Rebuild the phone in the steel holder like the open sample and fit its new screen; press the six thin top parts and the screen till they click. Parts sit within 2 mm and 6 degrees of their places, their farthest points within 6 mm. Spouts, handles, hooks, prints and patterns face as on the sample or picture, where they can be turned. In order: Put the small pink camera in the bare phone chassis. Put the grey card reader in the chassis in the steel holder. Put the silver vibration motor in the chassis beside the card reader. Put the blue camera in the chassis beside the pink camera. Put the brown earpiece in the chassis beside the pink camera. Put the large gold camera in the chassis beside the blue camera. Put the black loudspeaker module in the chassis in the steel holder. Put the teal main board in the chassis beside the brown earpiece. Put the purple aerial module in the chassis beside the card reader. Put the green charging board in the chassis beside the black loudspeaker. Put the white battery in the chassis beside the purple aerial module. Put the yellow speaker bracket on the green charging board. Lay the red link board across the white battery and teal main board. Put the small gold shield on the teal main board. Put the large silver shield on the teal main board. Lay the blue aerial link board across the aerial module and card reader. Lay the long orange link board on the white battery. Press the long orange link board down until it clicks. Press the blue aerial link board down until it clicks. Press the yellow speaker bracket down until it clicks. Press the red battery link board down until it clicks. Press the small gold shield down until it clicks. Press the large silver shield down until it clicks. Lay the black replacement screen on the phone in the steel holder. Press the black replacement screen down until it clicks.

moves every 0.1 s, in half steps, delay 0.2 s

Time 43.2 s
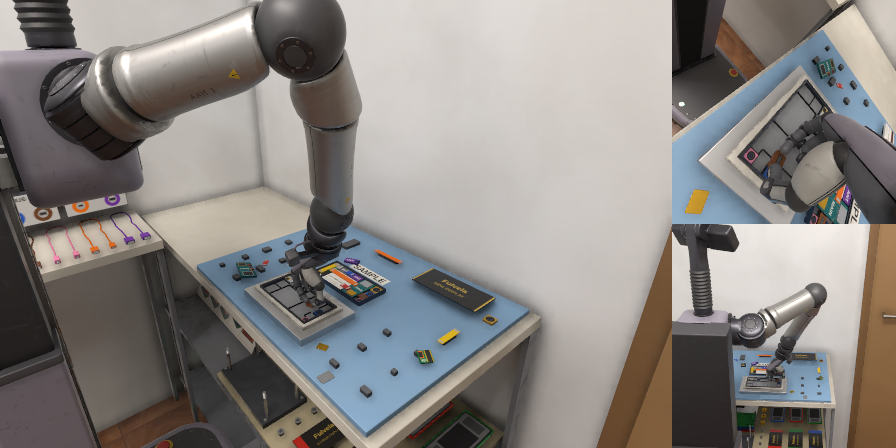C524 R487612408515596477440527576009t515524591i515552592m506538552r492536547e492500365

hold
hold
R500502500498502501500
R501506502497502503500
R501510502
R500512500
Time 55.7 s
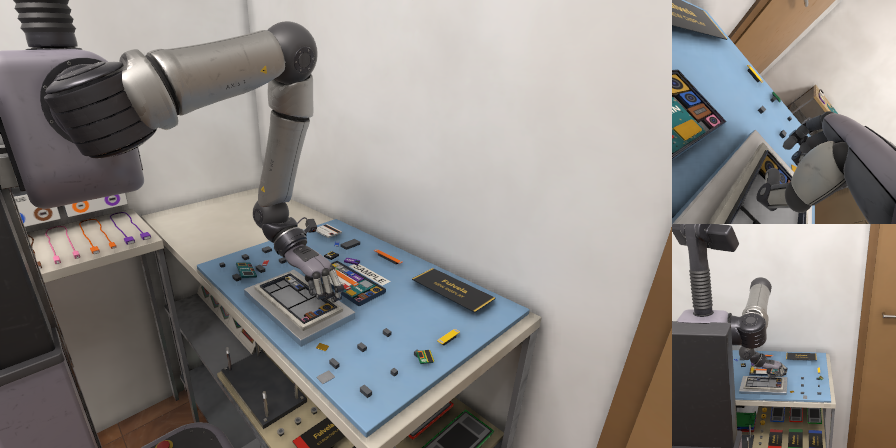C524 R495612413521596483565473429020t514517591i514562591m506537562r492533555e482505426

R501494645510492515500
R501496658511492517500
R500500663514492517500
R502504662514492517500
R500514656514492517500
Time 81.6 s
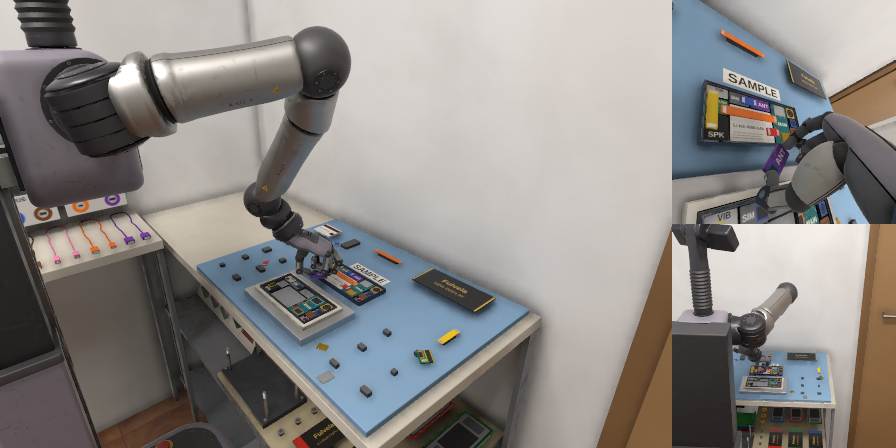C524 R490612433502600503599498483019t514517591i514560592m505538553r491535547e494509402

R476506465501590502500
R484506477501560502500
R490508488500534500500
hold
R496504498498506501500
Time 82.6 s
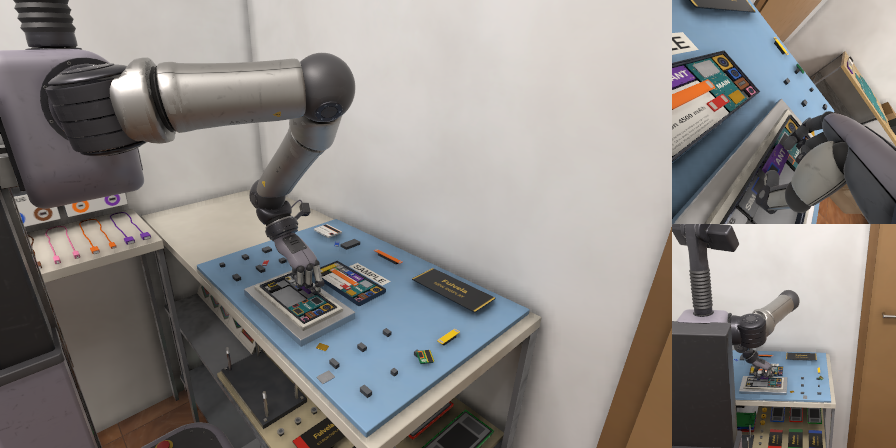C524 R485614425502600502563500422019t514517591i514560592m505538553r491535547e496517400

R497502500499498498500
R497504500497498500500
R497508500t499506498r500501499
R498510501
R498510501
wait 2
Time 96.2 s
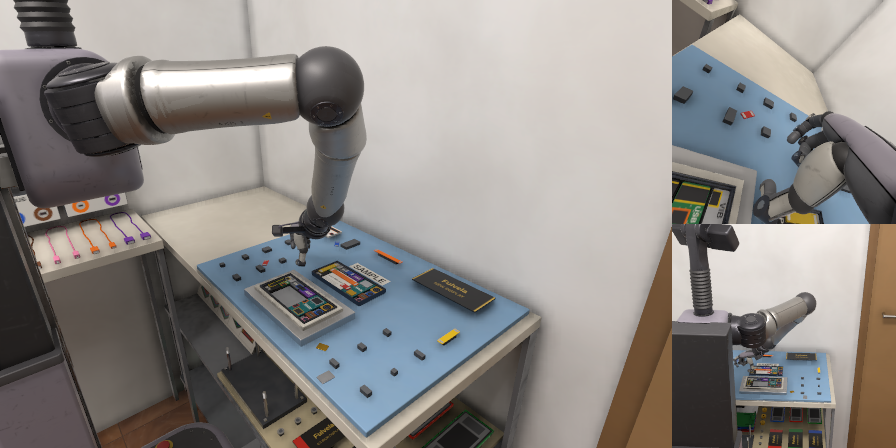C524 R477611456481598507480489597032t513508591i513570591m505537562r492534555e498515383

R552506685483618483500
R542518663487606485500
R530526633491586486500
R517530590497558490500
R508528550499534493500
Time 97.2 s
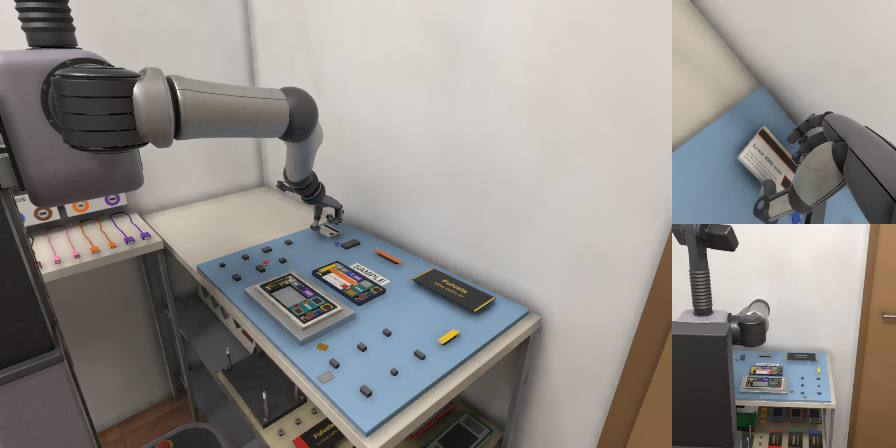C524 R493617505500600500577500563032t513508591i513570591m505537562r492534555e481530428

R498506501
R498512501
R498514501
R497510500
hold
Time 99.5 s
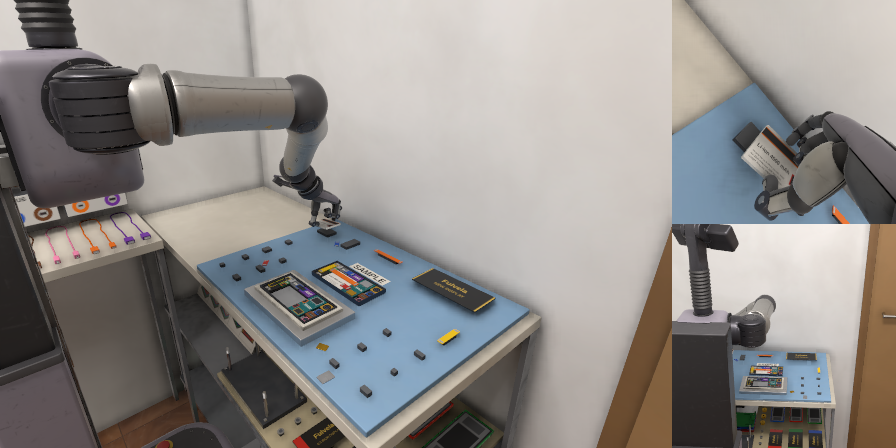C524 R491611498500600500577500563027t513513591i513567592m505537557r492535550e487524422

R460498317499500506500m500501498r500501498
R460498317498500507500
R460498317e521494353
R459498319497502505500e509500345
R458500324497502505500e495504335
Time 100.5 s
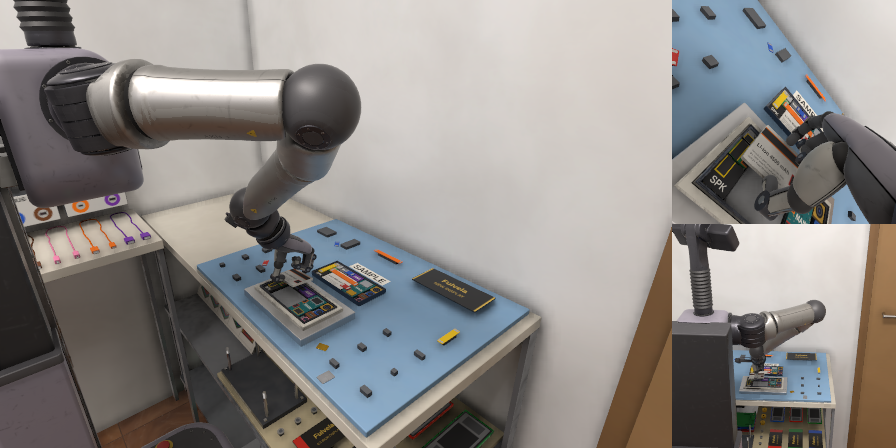C524 R477611428494600499578506563027t513512591i513567592m505538553r492536547e495519366

hold
hold
hold
R500500500505500506500
R498500501509500508500
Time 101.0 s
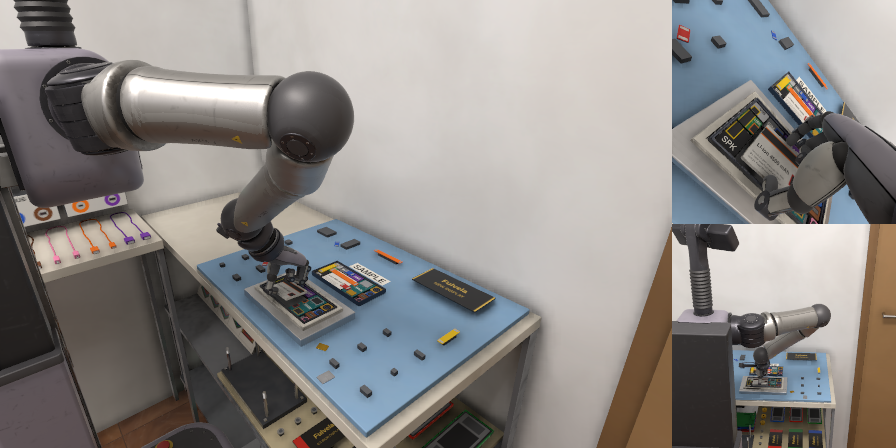C524 R475613423493600498577507563027t513512591i513567592m505538553r492536547e494520360

R499504498510500509500
R497506500509498508500
R497508500
R498510501
R498508501
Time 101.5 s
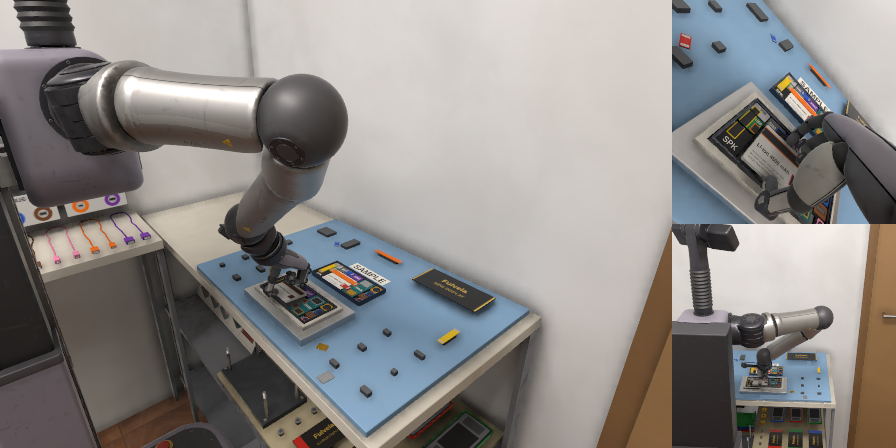C524 R475614423488599504577507564027t513512591i513567592m505538553r492536547e492521356

hold
R498502501
hold
hold
hold
R500498503500502500500
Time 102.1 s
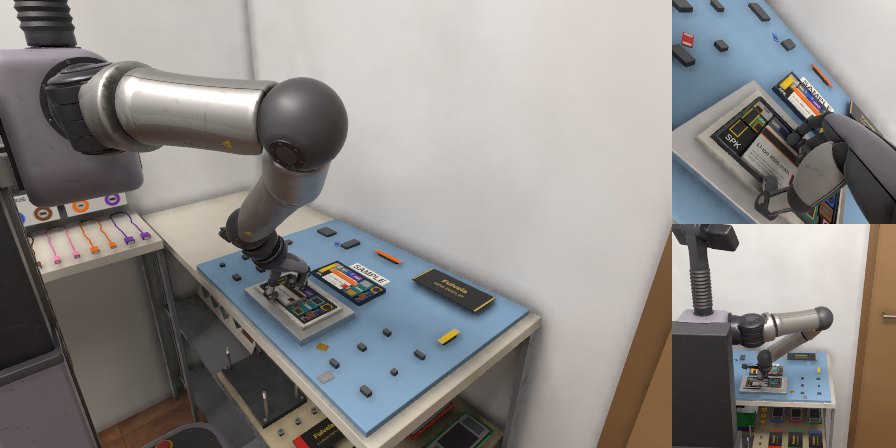C524 R475615423487599504576507564027t513512591i513567592m505538553r492536547e492521356

hold
R500498503
R500500503
hold
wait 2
R498500501t499507498i501493498
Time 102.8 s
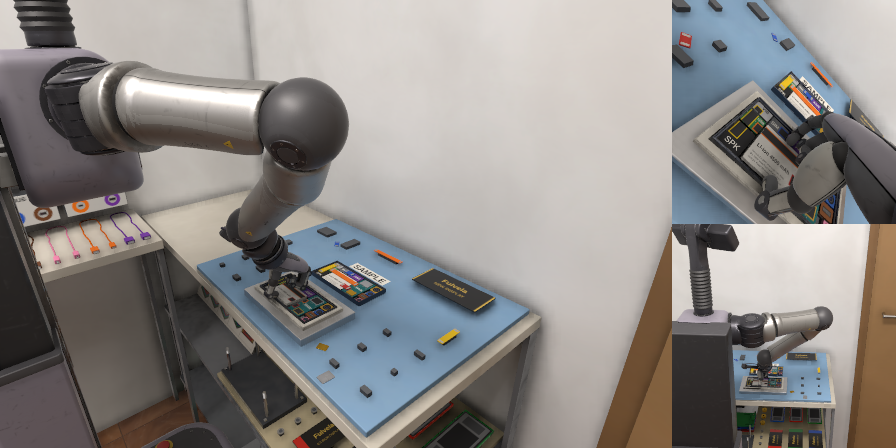C524 R475615423487599505577507563027t513512591i513567592m505538553r492536547e492521357

R498502501t500502500i500498500
Rt500499500i500501500
Rt499498500i500502500
Rt500497501i500503500
hold
R498496501t500498500
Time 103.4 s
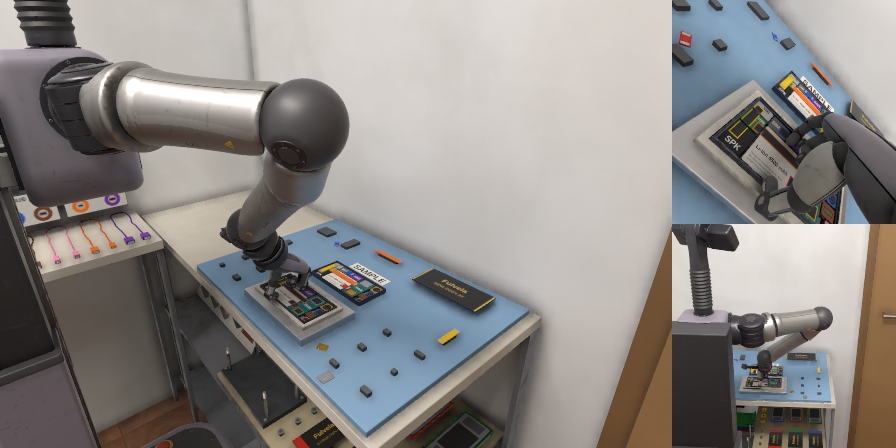C524 R475616423487599505577507563028t513512591i513567592m505538553r492536547e493522357

R497492500t499498500
R497488500t499498500
R500484500t500499500m500499504r500499503
R500484500m500500505r500498505
Rm500500505r500498506
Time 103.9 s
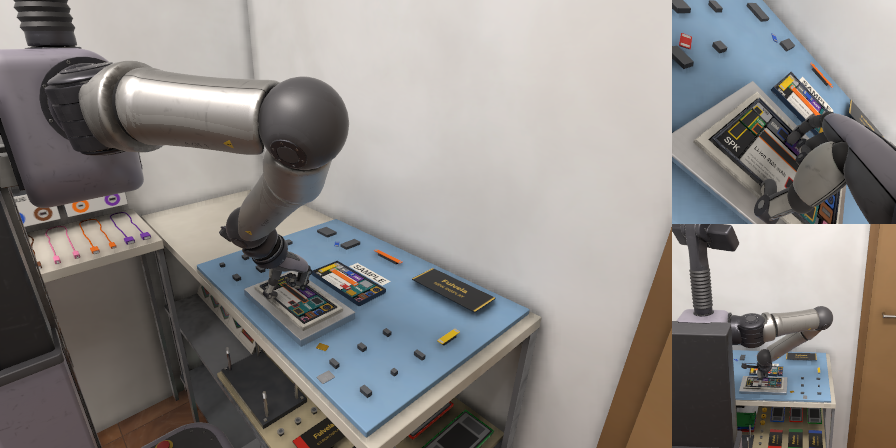C524 R475615423487599505577507563032t512509592i513570592m505538553r492536547e492521357

R498494501m500500505r500499505
Rm500499504
Rm500499503r500500502
R498498501
Rm500500501
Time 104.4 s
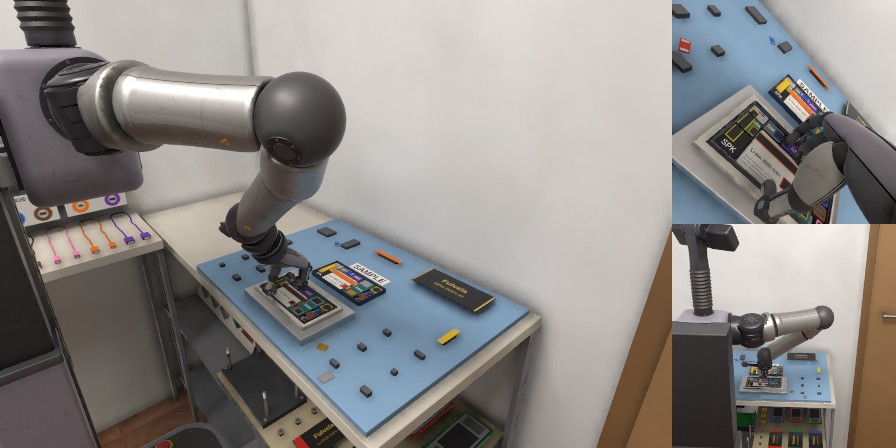C524 R475613423487599505577507563032t513509592i513570592m505537561r492534554e492520355

Rr500500501
R503498500t500499500i500501501
R510496497
R534496488499500498500e482492463
R568498475499500496500
R601498463498500494500
R629498452499500493500
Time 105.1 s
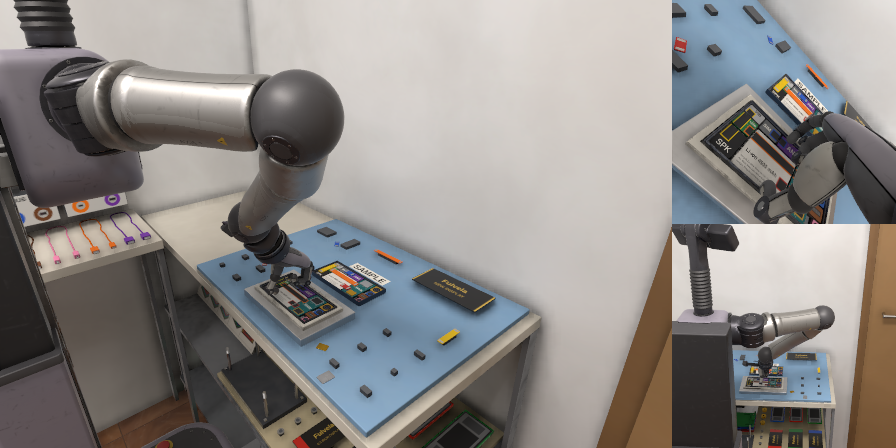C524 R477612422487599504577507563033t513508592i513571593m505537562r492534556e491519353

R647498445498500491500
R653498443498500491500
R657498442498500491500e496474498
R659498441498502491500e510472518
R660498440497502490500e520476533
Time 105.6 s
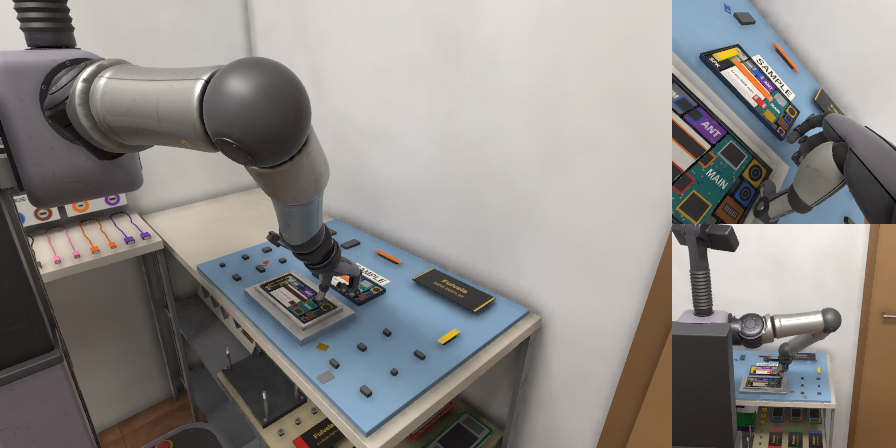C524 R503613412492600503577505564033t513508592i513571593m505537562r492534556e484516342

R658500439497502490500e527484545
R644506445e528502547
R624516455496500493500
R590522467
R554524481
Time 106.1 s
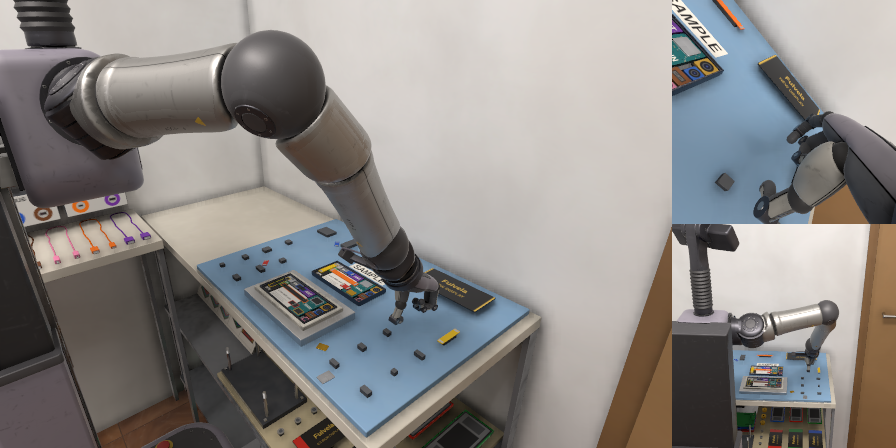C524 R535613399497600501578501563033t513508592i513571593m505537562r492534556e488511348

R526520491
R510512497500500497500
hold
hold
hold
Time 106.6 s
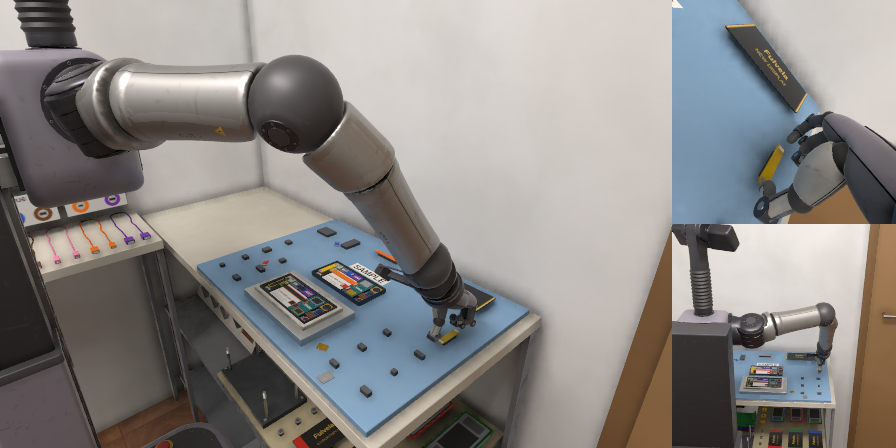C524 R548618395499600500578501563033t513508592i513571593m505537562r492534556e491517354

hold
R496504501
R497512500
R497512500
R499510498
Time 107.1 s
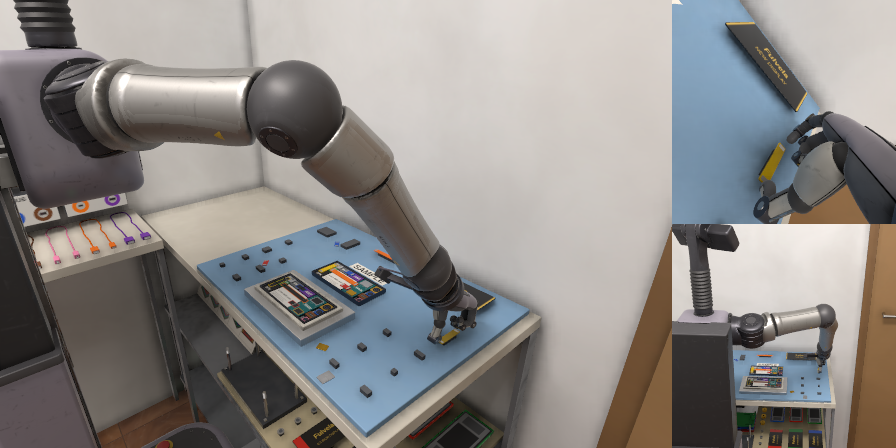C524 R548618395500600500578500563033t513508592i513571593m505537562r492534556e491517353

hold
hold
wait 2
Rt500505499i500495499
hold
hold
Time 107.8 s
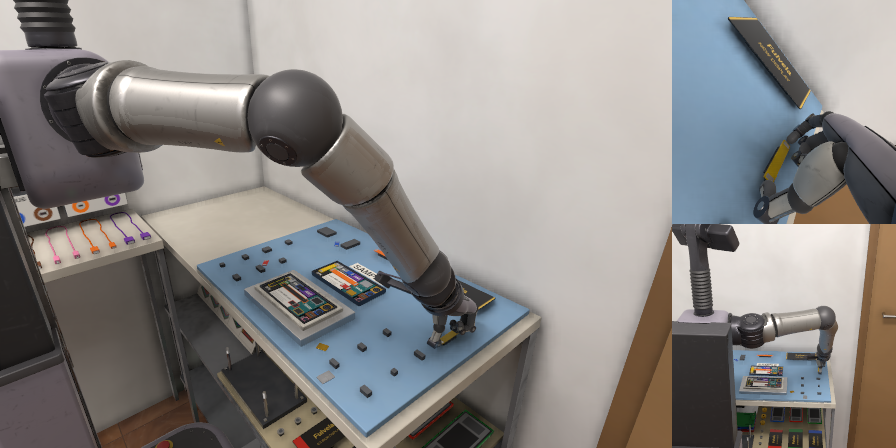C524 R548620394500600500578500563033t513508592i513571593m505537562r492534556e491519353

Rt500500499i500500499
Rt500502500i500497499m500500499r500500499
Rt500503500m500500497r500500497
R498490501t501505499i501495499
R497472503t501506499i501494499m500500497
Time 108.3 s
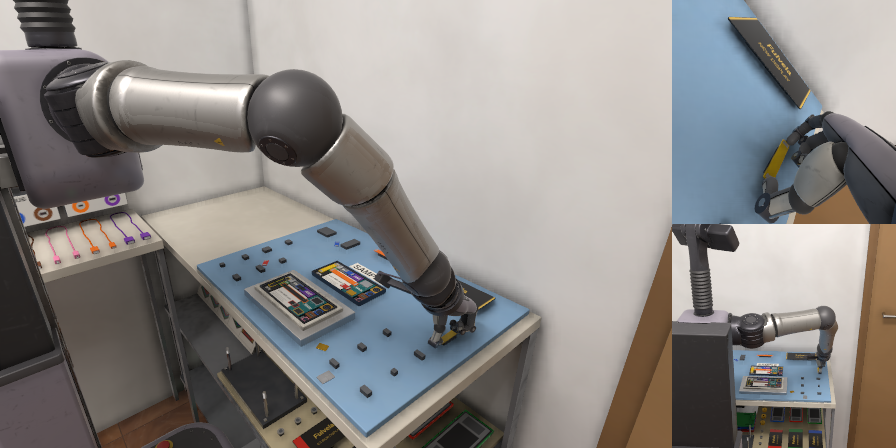C524 R548620394500600500578500563028t513511591i513567591m505537562r492534556e491519353

R494460505t501507499i501493499m500500497r500500498
R484458508i501492498r500500498
R460464520m500500497r500500498
R424474537r500500498
R388484556
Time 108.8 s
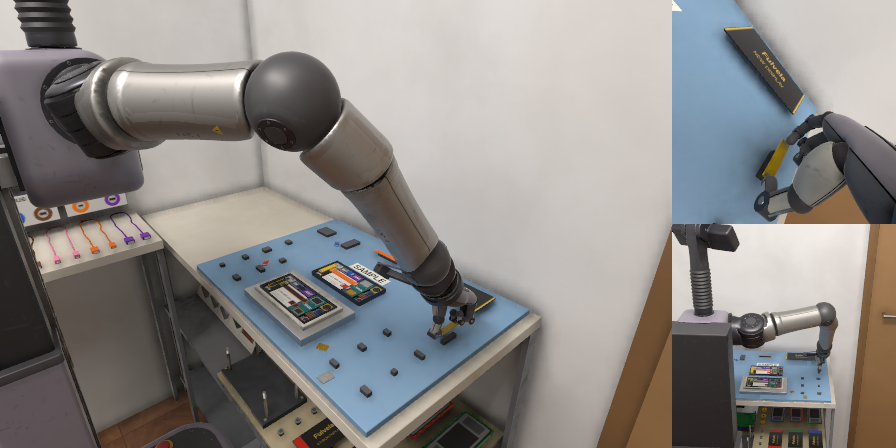C524 R547615395500600500578500563028t514512591i513568592m505537558r492534552e490515352

R355492573501500502500t499507498m500500498r500500498
R336494584
R329496588
R326496587m500501498r500501498
R326496587
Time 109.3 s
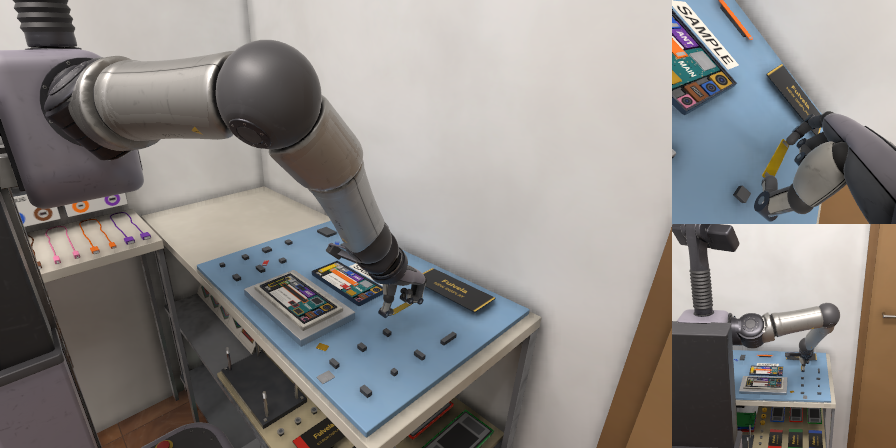C524 R525612406500600500578500563028t513512591i513568592m505537555r492534549e486514345

R327496589501500502500
R327498589e557530625
R339502582r499501500
R360506569
R396510553
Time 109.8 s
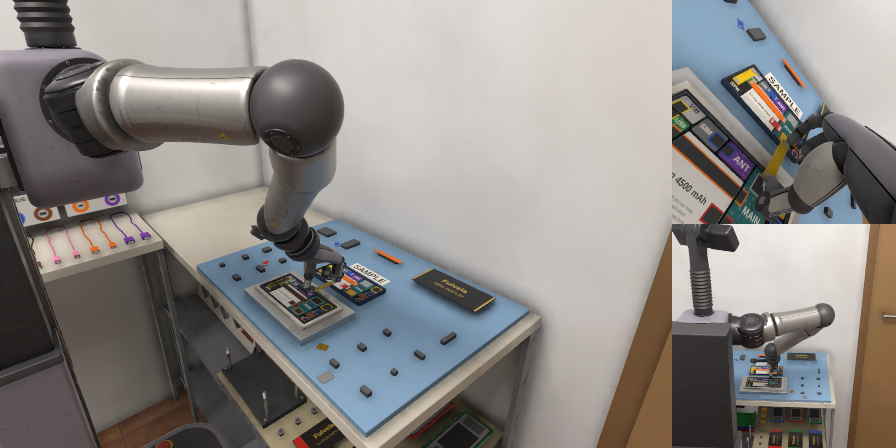C524 R490612425500600500578500563028t513512591i513568592m505538553r492535547e493518357

R433512532
R466510515501500502500
R487506506
hold
hold
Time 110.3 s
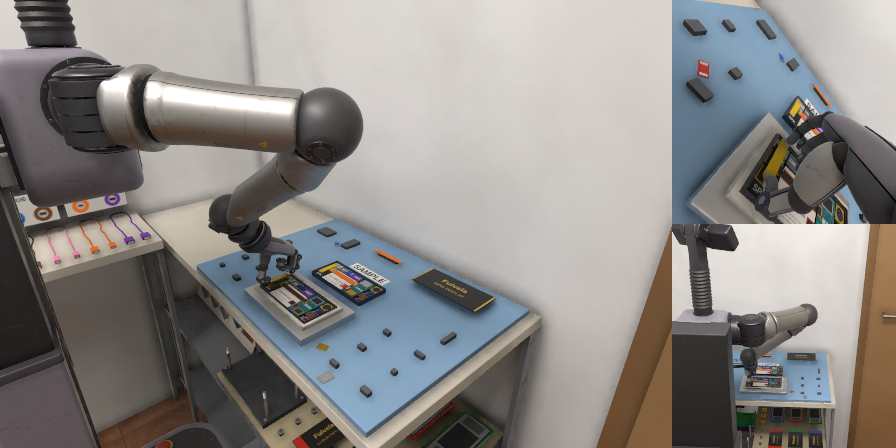C524 R469614435499600501578500563028t513512591i513568592m505538553r491536547e497526378

hold
R500502500506500501500
R502506499510500502500
R503508497
R502508499e498508486
Re500506490
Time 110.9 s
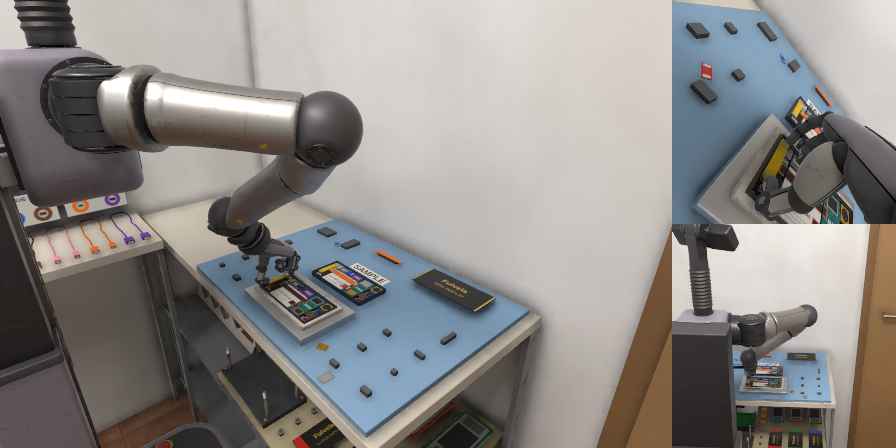C524 R469615435498600504578499563028t513512591i513568592m505538553r491536547e497527378

hold
R498500501
hold
hold
R498500501t500503499i501496499
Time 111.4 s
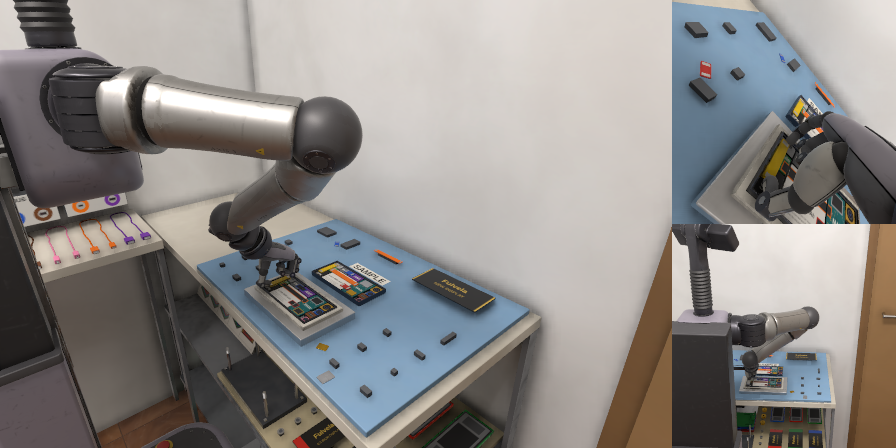C524 R469616435497600506578498563028t513512591i513568592m505538553r491536547e497528376

R498502501t501500500i500499500
Rt500498500i500502500
Rt499498500
R498496501
R498492501t500499500
R498488501
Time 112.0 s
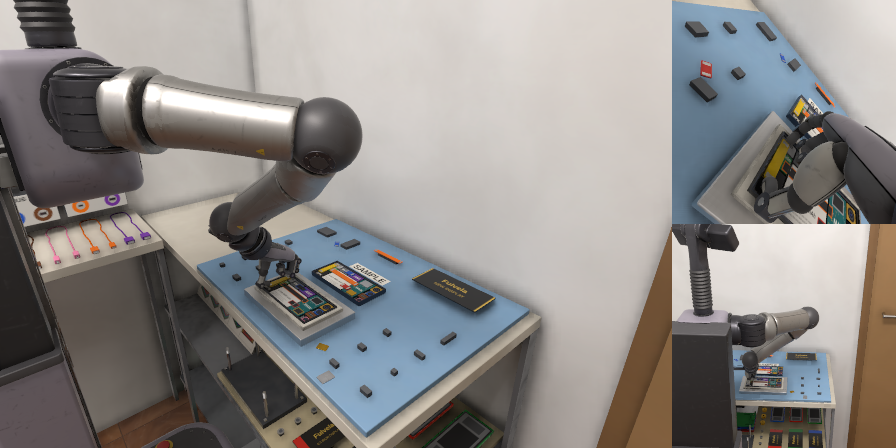C524 R469616435497600506578498563030t513511591i513569591m505538553r491536547e497528376

R498484501i500499500m500499504r500499503
R498486501i500499500m500500505r501498505
R500488500m500500506r501498506
Rm500500505
Rm500500504r500500503
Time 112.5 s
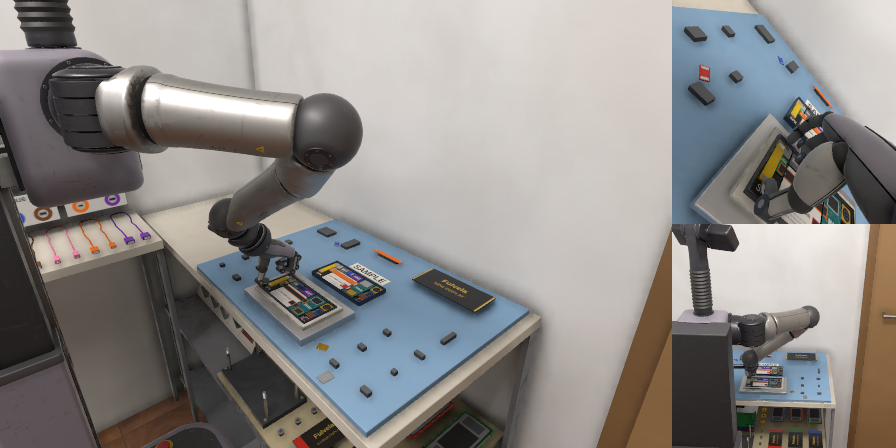C524 R469614435497600506578498563030t513510591i513569592m505537556r491535550e497527375

Rm500499503r500500502
Rr500500502
Rm500500501
hold
R497500505500504500500t501507499i501492500
R492500512500508500500t501511499i501488500
R486500533497524500500t501511500i501488500
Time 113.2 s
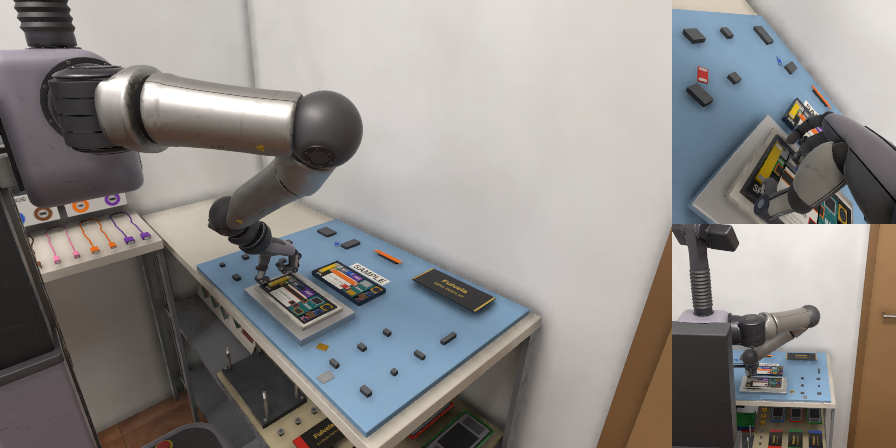C524 R469613435497600506578498563030t513510591i513569592m505537562r492534555e497526375

R473500561496544501500t501509500i501492500
R460502593493568501500i501495500
R447504617492586499500i500496500e454588670
R440510622492588499500t500501500i500498500e432594663
R442522608492580499500t499497499i500495499m500500499r500500499e422586638
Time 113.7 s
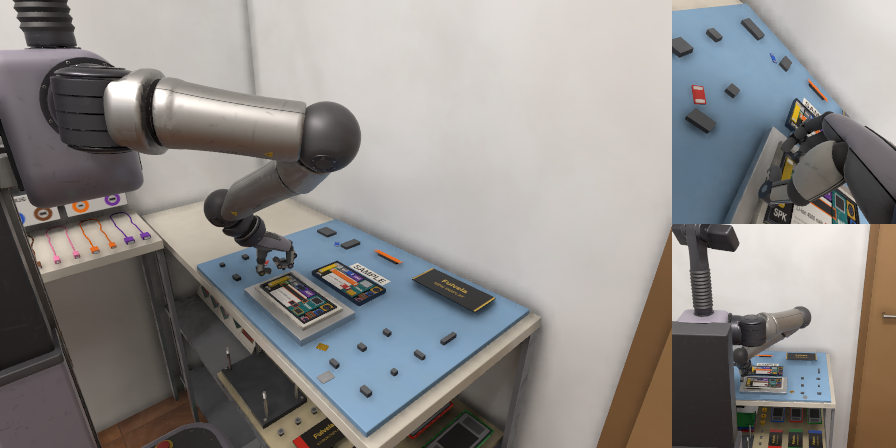C524 R467614443498600505590500544010t514523591i515555592m505537562r492534555e497532389

R453528581494562499500t500499500i500499500m500500501r499500500e431558604
R470530548497540500500t500500499i500499499r499500500e451530569
R484522524t501504499i501498499m500500499r500500499e472508541
Rt500501500i500501500m499500500r501500500
Rt500502500i500498500m500500499
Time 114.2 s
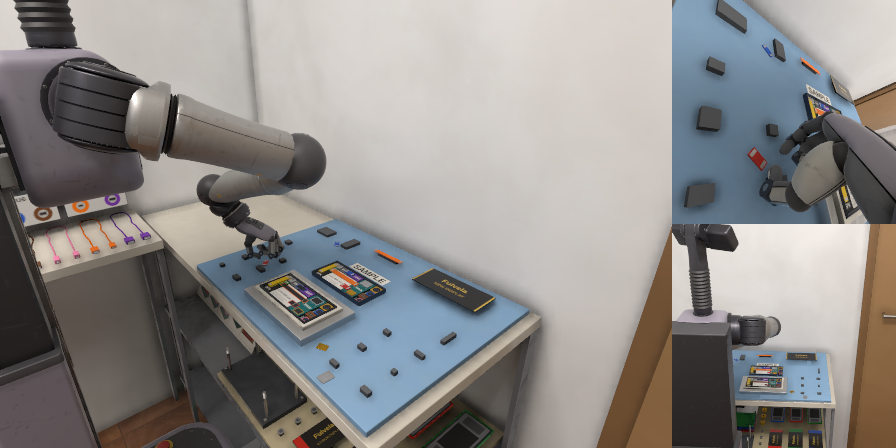C524 R457618463500600500600500494009t514523590i515552591m505537562r491534555e484547416

Rt500501501i499502501m500500501r500500501
hold
R500500500
R500502500
R498508501
R497514500500502500500
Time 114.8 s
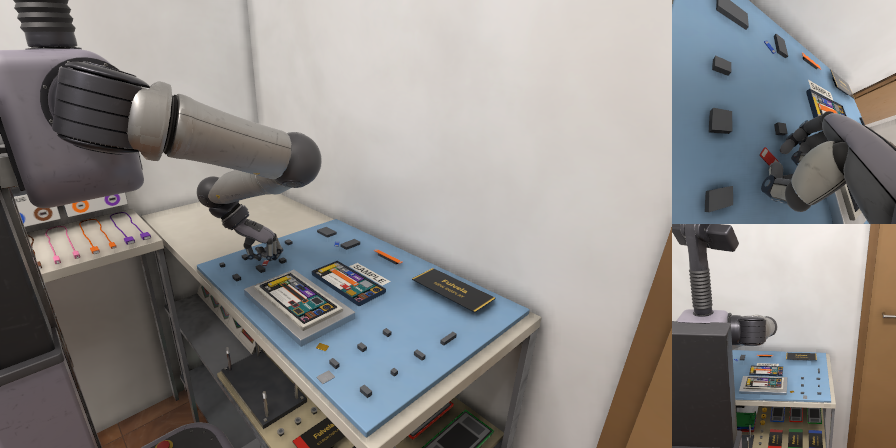C524 R456620464500600500600500491006t515526591i515553592m505537562r492534556e482547419

R497514500
R498512501
hold
hold
hold
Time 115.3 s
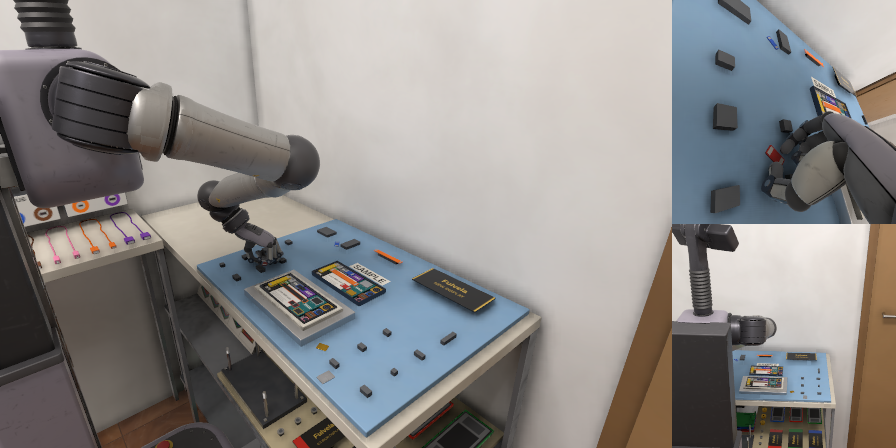C524 R456622464500600500599500490006t515526591i515553592m505537562r492534556e482548419

Rt500504500i500496501
Rt500505500
Ri501495500
Rt500503500i501495500
Rt500498500i500498500
Rt500501498i500497498m500500499r500500499
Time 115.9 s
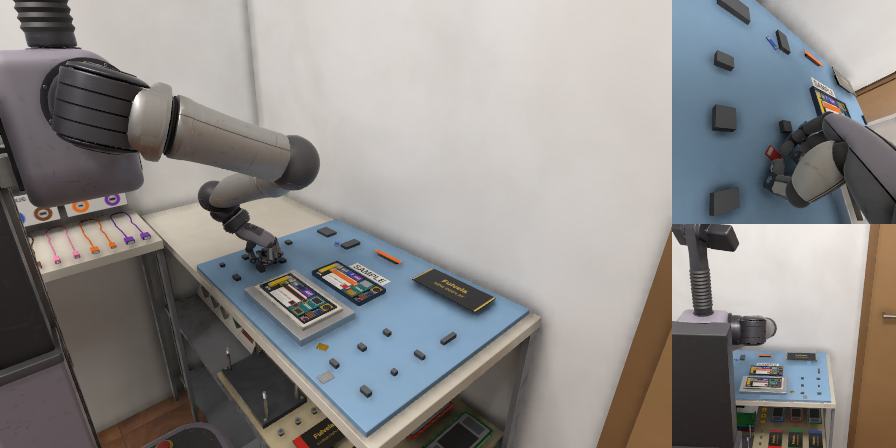C524 R457622464500600500599500490001t515530591i515550592m505537562r492534556e482548419

R497502500t501504497i501495497m500500497r500500498
Rt501507497i501493497
Rt501507497m500500497r500500497
R497494500m500500497
R497490500r500500498
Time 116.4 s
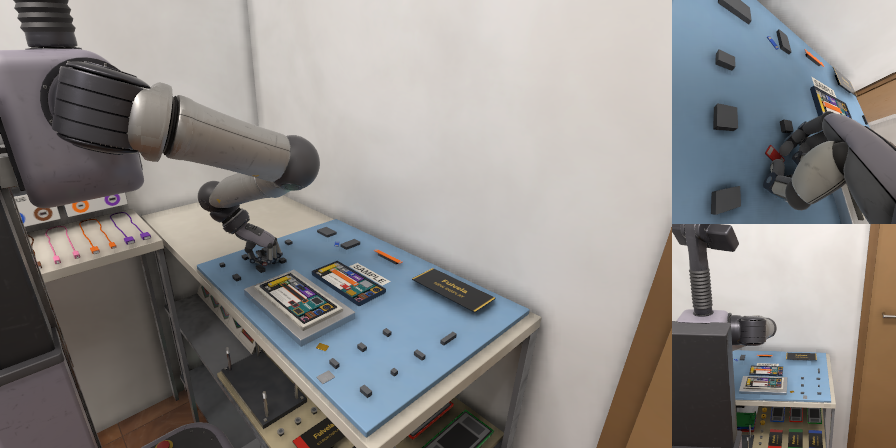C524 R456622464500600500599500490002t515529590i515549591m505537560r492534554e482548419

Rm500500497r500500498
R500492500
Rm500500497r500500498
hold
Rm500500498r500501498
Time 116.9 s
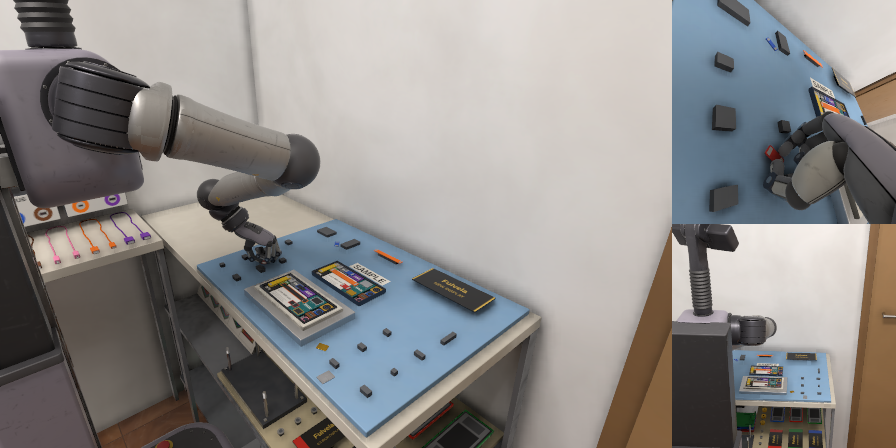C524 R456621464500600500599500490001t515529591i515549592m505537556r492534551e482548419

hold
R498490501t500506497i501495497m500501499r500501498
R498472501t500505498m500501499
R502460496500498500500t500504498i501496498r500501499e512464505
R504458486500494500500m500500501r500501500e518456500
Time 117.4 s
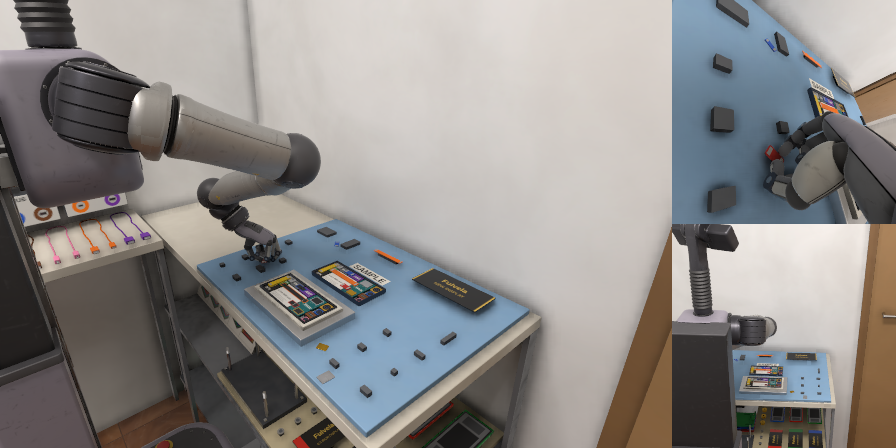C524 R456620464500600500599500490002t515529591i515549592m505537553r492535548e482547419

R518464462500484500500t500503498r500500501
R537474428500468500500i500497498m500499502
R556482392500450500500r500499502
R570490359500436500500i500498499m500500502
R576496341501430502500e559416311
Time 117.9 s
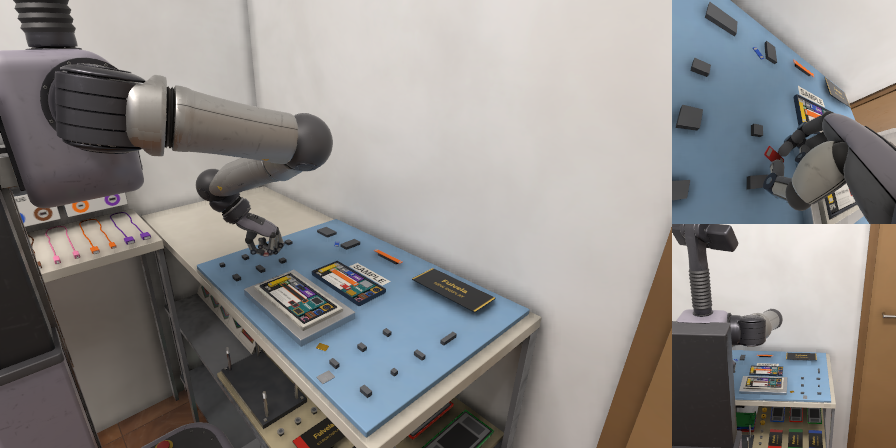C524 R460613457500600500600500502002t514528591i515548592m505537554r492535548e487539416

R577496332501428502500r500500501e535410279
R566498344501432502500m500500501
R554502367501440502500
R533508402501456502500t501503499
R518512441501472502500e470480398
